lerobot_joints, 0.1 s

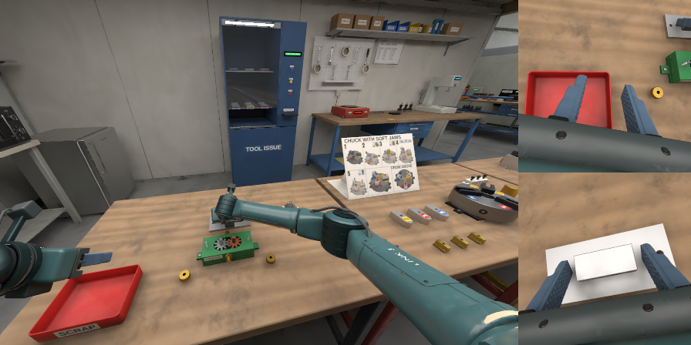R joints 70 8 -83 64 -146 65 66, 657 -14 27, 64 -1 -77, 0 -100 0, 86. L joints 76 84 -76 136 -119 60 47, 437 285 166, 65 -14 -75, -21 -98 1, 44. Torso joints 349. Base. Camera 119 -19 506, 87 -19 -46, -21 -98 0
{"right_j1.pos": 70.0, "right_j2.pos": 7.5, "right_j3.pos": -83.4, "right_j4.pos": 64.0, "right_j5.pos": -145.9, "right_j6.pos": 65.1, "right_j7.pos": 66.3, "right_grip.pos": 78, "left_j1.pos": 75.8, "left_j2.pos": 84.5, "left_j3.pos": -75.7, "left_j4.pos": 135.7, "left_j5.pos": -119.4, "left_j6.pos": 59.7, "left_j7.pos": 46.6, "left_grip.pos": 40, "t1.pos": 349.0, "forward.pos": 0.0, "left.pos": 0.0, "turn_left.pos": 0.0}

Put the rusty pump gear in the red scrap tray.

{"right_j1.pos": 70.9, "right_j2.pos": 8.1, "right_j3.pos": -83.0, "right_j4.pos": 65.7, "right_j5.pos": -145.2, "right_j6.pos": 66.6, "right_j7.pos": 66.2, "right_grip.pos": 78, "left_j1.pos": 75.7, "left_j2.pos": 81.6, "left_j3.pos": -75.6, "left_j4.pos": 136.1, "left_j5.pos": -121.6, "left_j6.pos": 62.2, "left_j7.pos": 49.8, "left_grip.pos": 40, "t1.pos": 349.0, "forward.pos": -0.2, "left.pos": 0.0, "turn_left.pos": 0.0}
